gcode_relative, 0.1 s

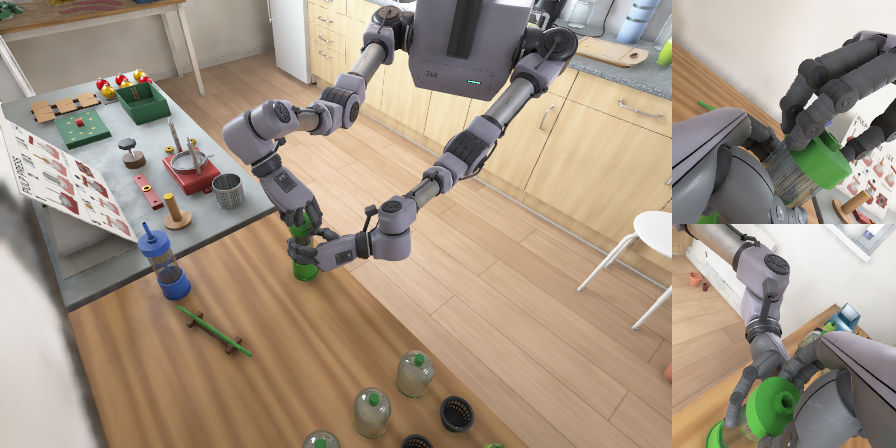R 679 -181 178, 0 1 -100, 16 99 1, 56, tips 15 14 124, 24 86 126, 5 84 125, -11 40 66, -27 38 59. L 677 -186 120, -18 -97 -18, -98 18 0, 40, tips 15 -19 124, 23 -73 125, 5 -74 125, -12 -43 56, -28 -40 51. Base. Camera 1183 151 762, -64 -31 -70, -43 90 0

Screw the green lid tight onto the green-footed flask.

T1 G91 G1 X0.2 Y0.2 Z-0.6 A-0.1 B-0.1 C-9.1 S39.6
T1 M100 (thumb) 0.9 8.6 -1.9
T1 M100 (index) -0.4 -6.5 -0.6
T1 M100 (middle) 0.0 -7.1 -1.6
T2 G91 G1 X0.0 Y0.0 Z0.0 A0.0 B0.0 C0.0 S23.4
T2 M100 (thumb) 1.5 -12.0 -4.1
T2 M100 (index) -1.0 6.7 -2.1
T2 M100 (middle) 0.0 5.4 -1.5
T2 M100 (ring) -0.1 0.5 1.5
T2 M100 (little) -0.2 0.6 1.0
